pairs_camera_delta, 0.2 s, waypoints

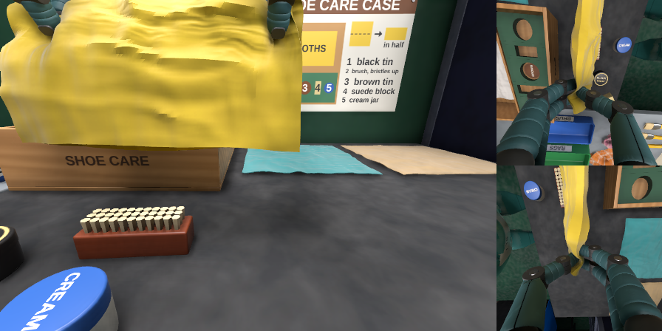R 24 -117 167, -1 96 29, 0 -29 96, 0, tips 0 -7 141, 12 3 144, -12 4 145. L -165 -122 170, 0 96 30, 2 30 -96, 0, tips 0 4 140, 12 -6 145, -12 -7 145. Base. Head 0 17. Camera 125, 0 -96 -29

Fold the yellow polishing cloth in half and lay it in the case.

R: position x=+0 y=+0 z=+0 thumb thumb_x=+0 thumb_y=+21 thumb_z=-12 index index_x=+0 index_y=-19 index_z=-10 middle middle_x=+0 middle_y=-21 middle_z=-11 | L: position x=+0 y=+0 z=+0 thumb thumb_x=+0 thumb_y=-18 thumb_z=-11 index index_x=+0 index_y=+21 index_z=-11 middle middle_x=+0 middle_y=+18 middle_z=-10 | base forward=+8 left=+31 turn_left=+0.1 | head pan=+0.1 tilt=-0.1
